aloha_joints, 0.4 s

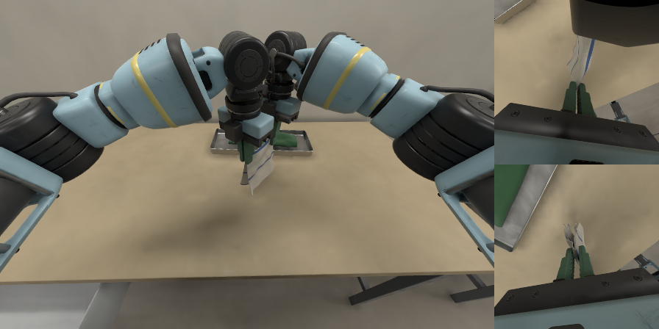R joints 126 11 -80 60 -85 103 90, 603 -66 1019, -6 6 -100, -64 -77 -1, 11. L joints 125 11 -77 84 92 -102 33, 516 2 1024, 4 -2 -100, -65 -76 -1, 5. Torso joints 382. Base. Head 0 43. Camera 206 0 1289, 73 0 -68, 0 -100 0
[2.174, 0.187, -1.345, 1.464, 1.613, -1.788, 0.579, 0.04, 2.194, 0.192, -1.400, 1.045, -1.480, 1.791, 1.579, 0.10, 0.382, 0.000, 0.000, 0.000, -0.001, 0.752]

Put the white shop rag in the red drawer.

[2.166, 0.197, -1.336, 1.409, 1.600, -1.792, 0.290, 0.06, 2.191, 0.225, -1.399, 1.091, -1.478, 1.775, 1.811, 0.05, 0.382, 0.000, 0.000, 0.000, -0.001, 0.755]
